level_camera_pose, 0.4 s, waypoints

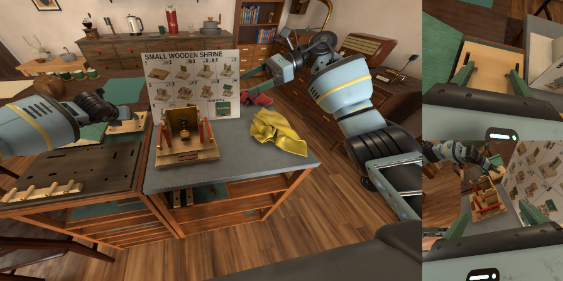R 124 205 468, -90 45 -2, -2 1 100, 110. L -380 383 509, -12 71 70, 98 0 17, 78. Base. Head -10 46. Camera 1233, 0 72 69, 100 0 0
R531551367410545498498501600110 L405596377488571570598500517078 B500500500 E500500

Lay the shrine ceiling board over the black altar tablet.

R531551367411545499499501600110 L405593375487571569598500519067
